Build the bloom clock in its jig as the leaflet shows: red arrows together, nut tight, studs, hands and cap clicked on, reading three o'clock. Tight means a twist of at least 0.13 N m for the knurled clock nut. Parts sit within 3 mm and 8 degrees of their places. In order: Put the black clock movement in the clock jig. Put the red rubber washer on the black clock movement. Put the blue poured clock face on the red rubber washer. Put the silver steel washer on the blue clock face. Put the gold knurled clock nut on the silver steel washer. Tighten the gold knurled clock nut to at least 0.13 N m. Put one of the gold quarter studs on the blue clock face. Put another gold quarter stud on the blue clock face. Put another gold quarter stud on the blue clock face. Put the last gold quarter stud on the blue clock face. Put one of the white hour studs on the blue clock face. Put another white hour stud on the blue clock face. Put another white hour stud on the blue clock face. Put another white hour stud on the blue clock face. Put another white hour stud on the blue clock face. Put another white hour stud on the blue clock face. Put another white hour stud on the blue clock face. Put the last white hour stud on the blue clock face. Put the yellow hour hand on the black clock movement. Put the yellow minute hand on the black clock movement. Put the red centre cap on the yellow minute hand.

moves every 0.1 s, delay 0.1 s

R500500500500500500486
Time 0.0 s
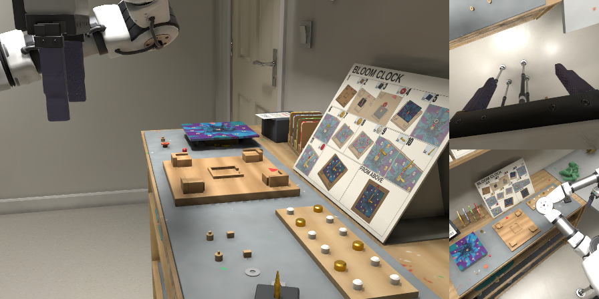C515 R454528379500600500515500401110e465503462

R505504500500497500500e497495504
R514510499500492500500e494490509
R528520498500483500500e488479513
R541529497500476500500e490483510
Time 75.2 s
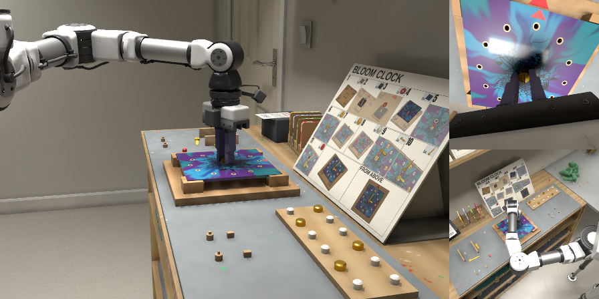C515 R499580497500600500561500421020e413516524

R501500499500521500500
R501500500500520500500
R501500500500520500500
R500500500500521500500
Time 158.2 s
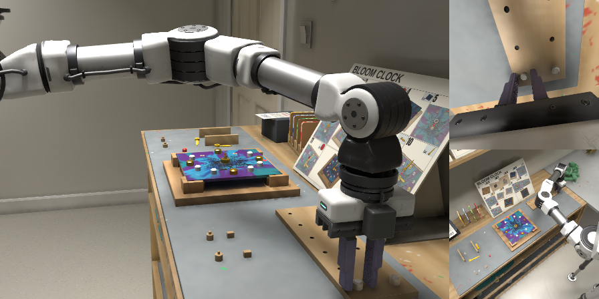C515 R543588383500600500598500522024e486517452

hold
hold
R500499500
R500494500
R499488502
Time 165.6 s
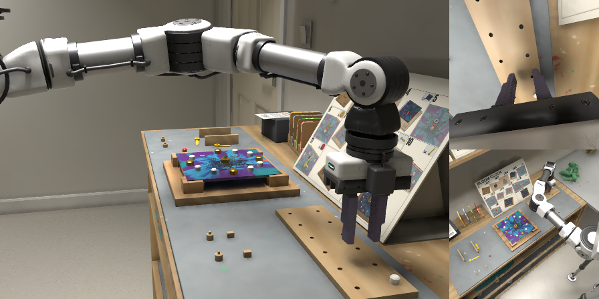C515 R550582400499600500598501522031e483514463

R515504463
R510502477
R505501490
R502500498
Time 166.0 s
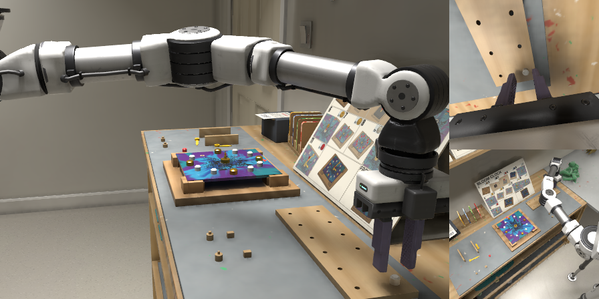C515 R555583386499600500598501522031e487517444

hold
hold
R501505500500500499493
R501510501
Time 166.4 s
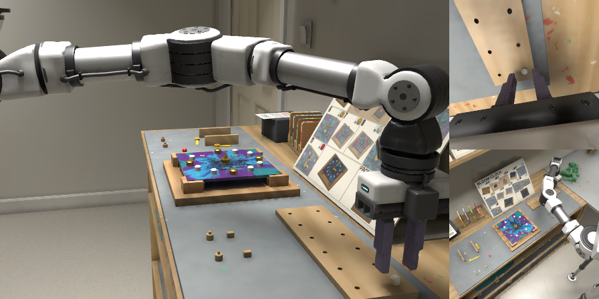C515 R556583386500600500598500522031e487518444

R500513501
R500511501
R500506500
R501502500499500500476
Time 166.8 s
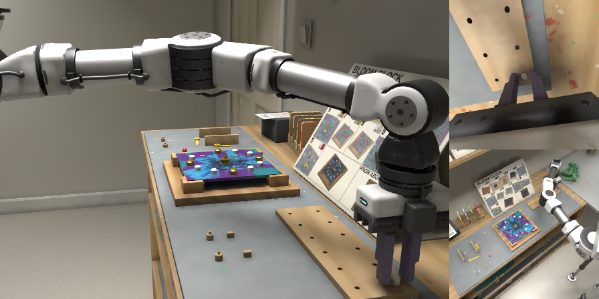C515 R556588386500600500598500522024e487520444

hold
hold
hold
R500499500
R500495500
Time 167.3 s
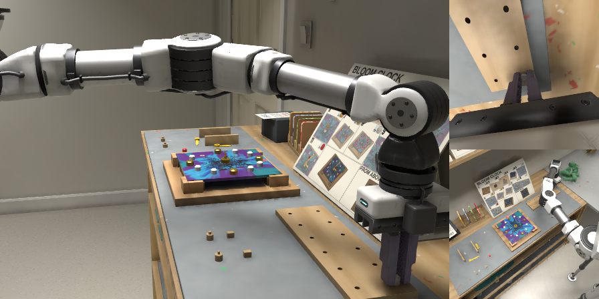C515 R556588386500600499598500522012e487520444

R499489502
R494483511
R487481522
R479486537
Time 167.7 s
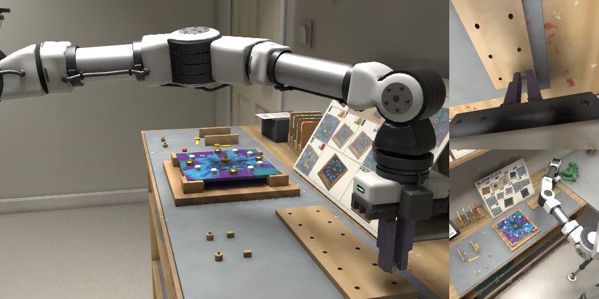C515 R555583389501600499598499522012e487518447

R473491548
R469493555
R467493557
R466494559
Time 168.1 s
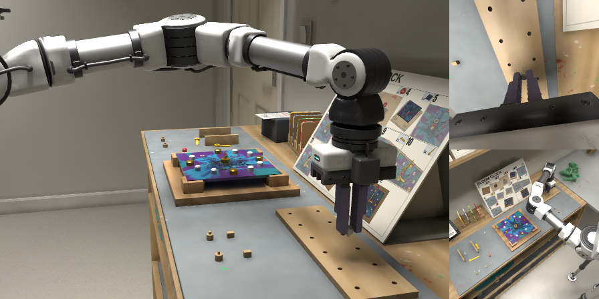C515 R543579409501600499598499522012e480512469

R467494559501500501500
R467493559
R467493558
R467493559
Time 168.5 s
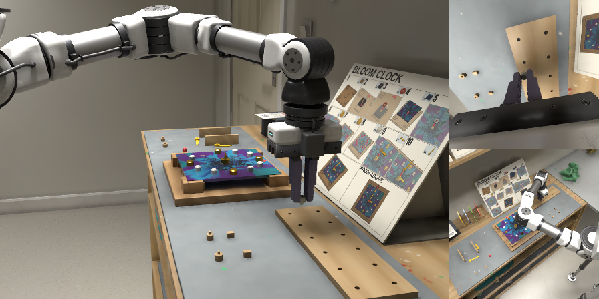C515 R530576433501600500598499522012e466508492

R467493559
R467493559
R467493559
R467494559
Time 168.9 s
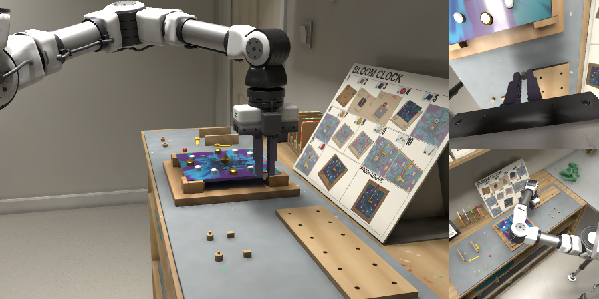C515 R516573458501600500598499522012e446505509

R467493558
R467493558
R467494558
R468498558
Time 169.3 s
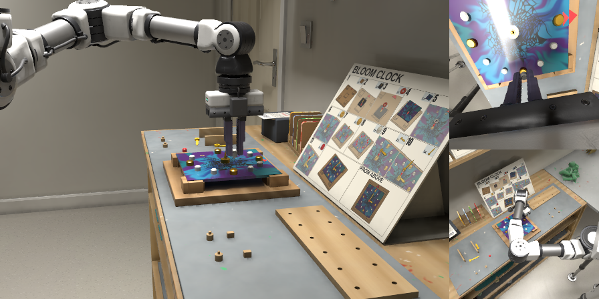C515 R502570482501600500598499522012e423503519

R468503556
R471511551
R476517543
R483518530
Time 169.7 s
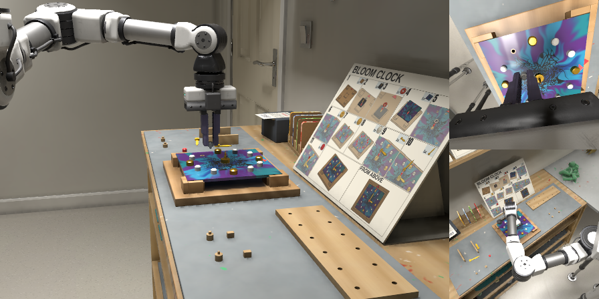C515 R489573504501600500598499522012e403505523

R490514519
R495507509
hold
R500500500
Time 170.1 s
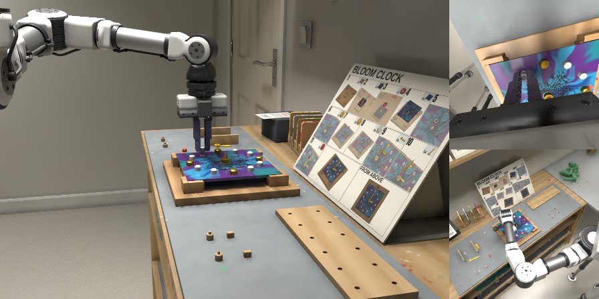C515 R486577511501600500598500522012e397508524

hold
hold
R500502500
R500504500
R500505499
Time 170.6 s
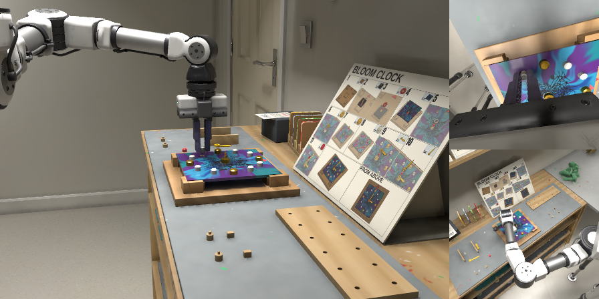C515 R486578511500600500598500522012e397508524

R500506499
R500506500
R500506500
R500500500
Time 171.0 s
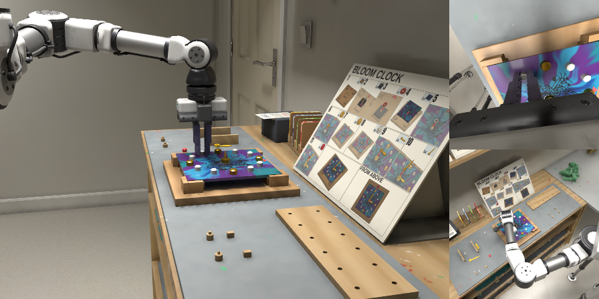C515 R486580511500600500598500522012e397509525

hold
hold
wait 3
R501499500500500500515
R501499500500500500512
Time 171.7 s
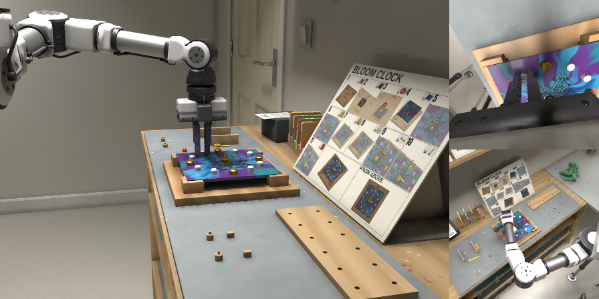C515 R486580511500600500598500522012e397509525

hold
R500500500
R500500500
R500495500
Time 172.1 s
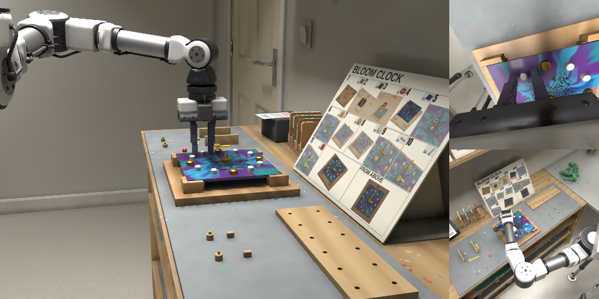C515 R486579511500600500598500522024e397509525

R500489502500500500510
R501486512
R503488525
R506495541
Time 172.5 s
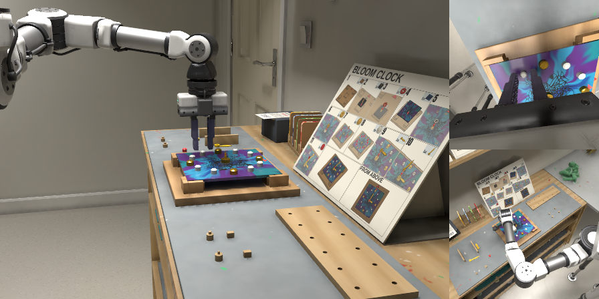C515 R486576513500600500598500522024e397508524

R508503553
R508508559
R508508561
R508508562
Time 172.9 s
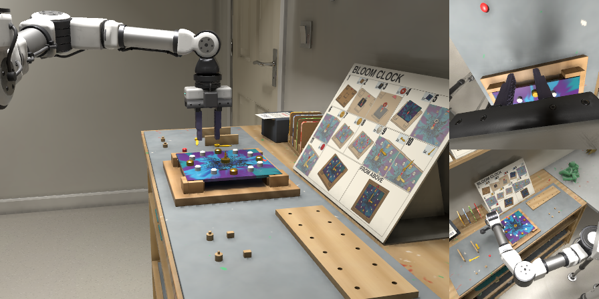C515 R489576533500600499598500522034e399510525

R509508562
R509508559
R508507553
R505506539
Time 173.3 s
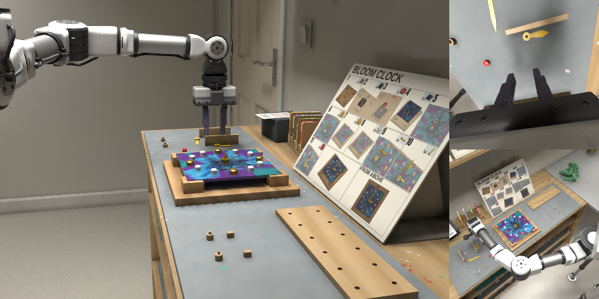C515 R492579558500600499598500522034e409515525

R503503524
R502501511
hold
hold
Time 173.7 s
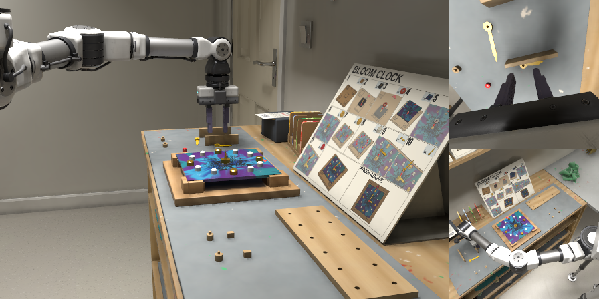C515 R494581570500600499598500522034e417518523

hold
R500506501500500500493
R499513501
R499518500
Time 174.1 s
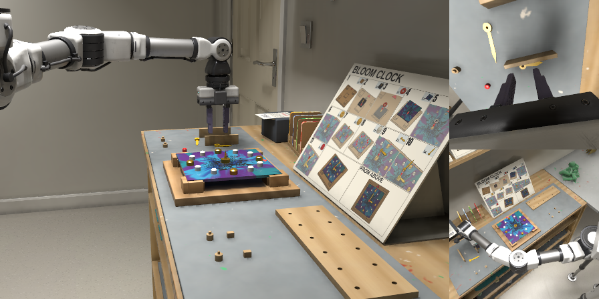C515 R494581570500600500598500522034e417518524

R499518500
R500516500
R500513500
R500508500
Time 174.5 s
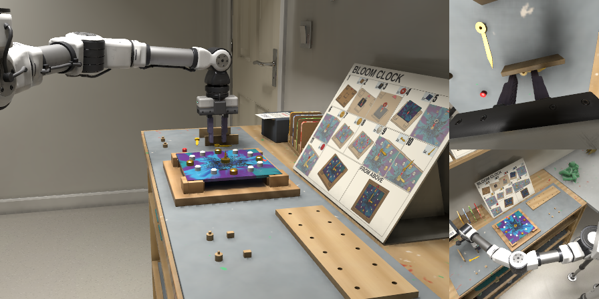C515 R493589570500600500598500522027e417522524

R500503500500500500474
hold
R500500500
hold
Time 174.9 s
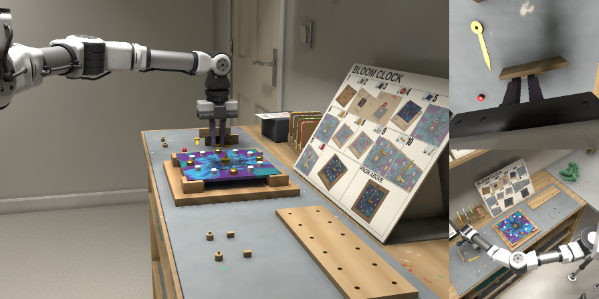C515 R493591570500600500598500522014e417523524

R500499500
R500494499
R501488498
R500481498
R500478496500501500500
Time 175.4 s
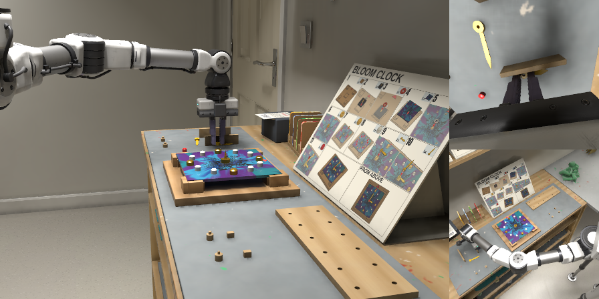C515 R494588570500600500598500522014e416521524

R501477485500506500500
R502479471500512500500
R503484455500519500500
R503488444500524500500
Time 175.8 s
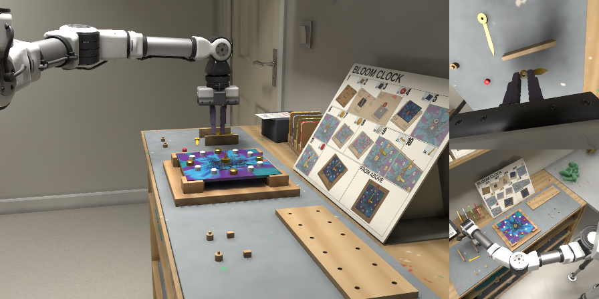C515 R494579564500600500599500513014e413516524

R504491438499526501500
R504491437499526501500
R505491437499526501500
R504491437499527500500
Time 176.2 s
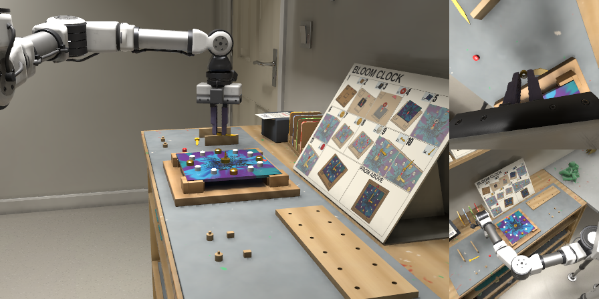C515 R496575539500600501598500478014e407511524

R505490436499527500500
R504491437499526500500
R504494442500524500500
R504498450500522500500
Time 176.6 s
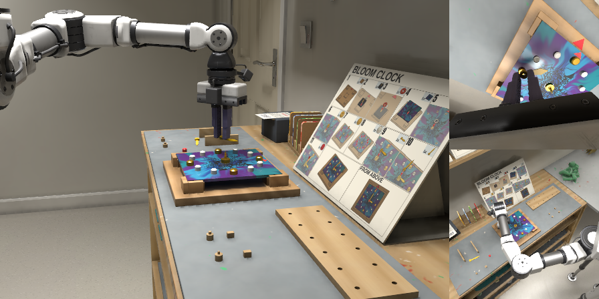C515 R497571513500600500582500443014e408508524

R503501463499516500500
R502502476499510501500
R501502489
hold
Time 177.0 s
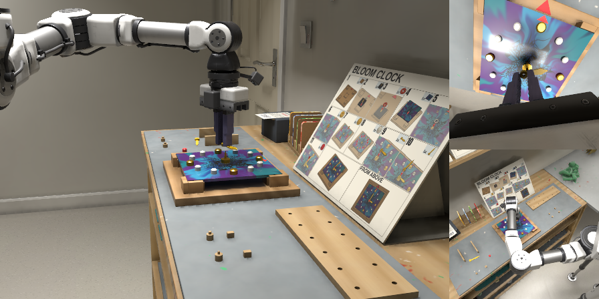C515 R498570497500600500567500425014e412508523

hold
hold
R500501500
R501502500
R501504500
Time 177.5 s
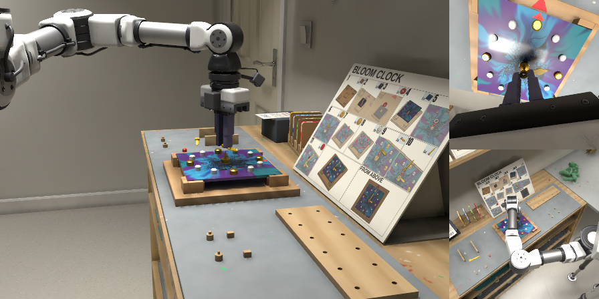C515 R498571496500600500566500425014e413508523

R501506500
R500506500
R500506500
R500506501
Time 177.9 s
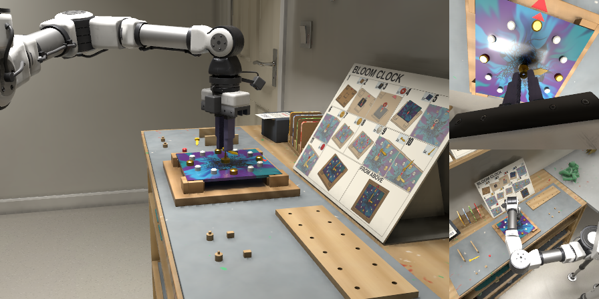C515 R499573496500600500566500425014e413509523

R500506501
R500506500500501499500
R500504500500507499500
R499502500500514500500
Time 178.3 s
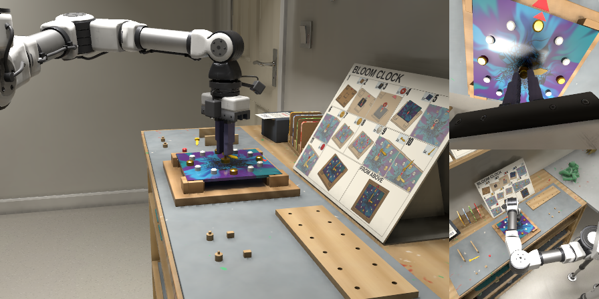C515 R499575496500600500566500425014e413511523

R500501500500518500500
R500501500500519500500
R500501501500519500500
R500501501500519500500
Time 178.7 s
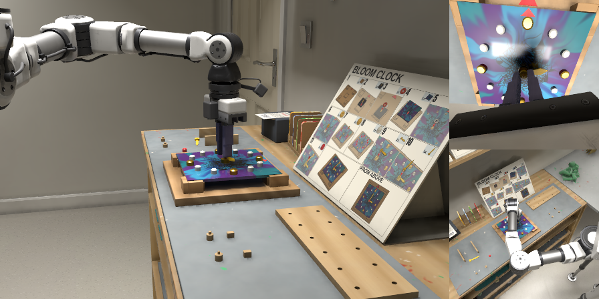C515 R499576496500600500546500411014e413512524

R500502501500513500500
R500504500
R500506500500501500500
R500506500
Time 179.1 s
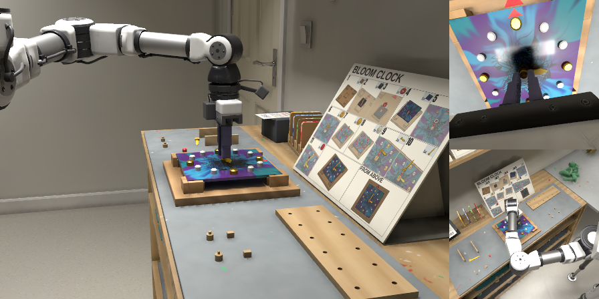C515 R499577496500600500529500404014e413513524

R500500500
hold
hold
hold
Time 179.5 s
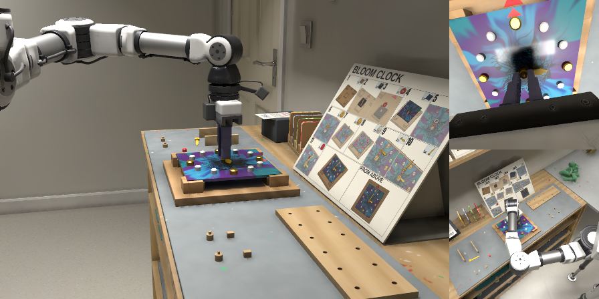C515 R499577496500600500529500404014e413513524

hold
hold
R500500500500500500515
R500500500500500500511
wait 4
